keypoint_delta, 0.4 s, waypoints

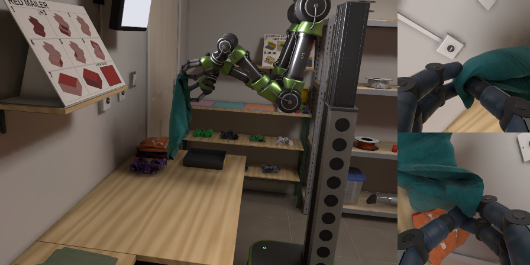R -44 330 1844, -80 57 -18, -59 -74 33, 0, tips 0 -4 145, 12 7 148, -12 0 145. L -56 180 1606, -91 37 15, 40 78 48, 0, tips 0 5 146, 12 -9 146, -12 -8 147. Base. Camera 678, 1 27 96, 100 -4 0

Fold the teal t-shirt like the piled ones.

R512467519485488535489484531t500522487i500478489m500488494 L491515506498501493499497502t500477487i500515493m500519491 B500500500
